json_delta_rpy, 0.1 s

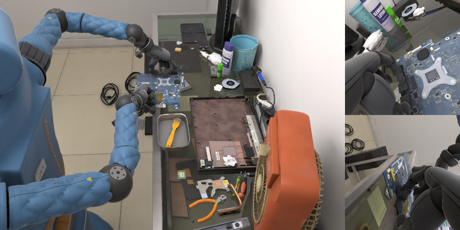R 458 337 7, 57 29 -77, -22 95 20, 13, tips 17 24 108, 25 64 110, 6 44 70, -13 41 63. L 504 537 4, 0 0 -100, -99 -14 0, 21, tips 16 -20 108, 26 -71 109, 6 -45 64, -14 -43 56. Camera 500 -556 823, 3 71 -70, 100 -4 0

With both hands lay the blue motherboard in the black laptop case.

{"right": {"position": {"x": 0.1, "y": 0.2, "z": 4.8}, "grip": 0.00, "thumb": {"thumb_x": 0.0, "thumb_y": 1.0, "thumb_z": 0.1}}, "left": {"position": {"x": 0.2, "y": 0.0, "z": 5.1}, "grip": 0.06}}
